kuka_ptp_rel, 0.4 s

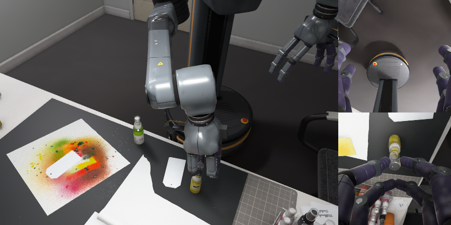R joints 83 36 -71 21 -95 86 17, 815 -458 883, 11 16 -98, -83 56 0, 13, tips 22 -15 175, 22 17 175, -22 7 171, -22 -6 171. L joints 97 14 -87 68 -85 97 -36, 636 -71 998, 0 0 -100, 0 -100 0, 151, tips 22 88 176, 22 -88 176, -22 -88 176, -22 88 176. Torso joints 557. Camera 1170 -693 1472, -68 24 -69, 31 95 2

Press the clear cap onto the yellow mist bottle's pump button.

R: PTP_REL {A1 -0.79, A2 -0.44, A3 0.05, A4 -0.57, A5 0.15, A6 -0.88, A7 -0.29}
R: GRIP(0.0)
